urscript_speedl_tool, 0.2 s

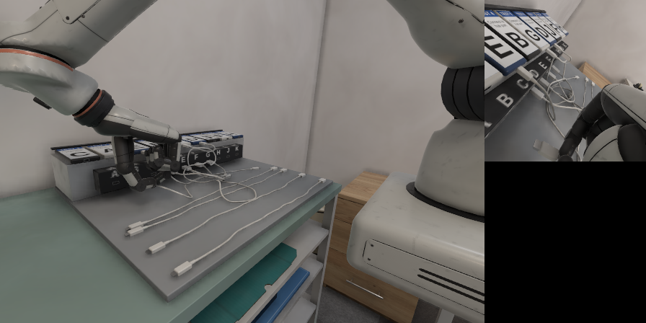R -179 201 481, 14 98 11, 62 -17 77, 0, tips 23 56 154, 27 72 157, 9 64 89, -15 62 79, -32 60 72. Base. Camera 254, 1 27 96, 100 -5 0

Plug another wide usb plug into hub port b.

speedl(in_tool([0.077, 0.008, 0.026, 0.00, -0.08, 0.38]), a=5)
rq_move(255)
set_thumb([0.000, 0.000, 0.000])
set_index([0.000, 0.000, 0.000])
set_middle([0.000, 0.000, 0.000])
set_ring([0.000, 0.000, 0.000])
set_little([0.000, 0.000, 0.000])
set_base([0.000, 0.000, 0.00])
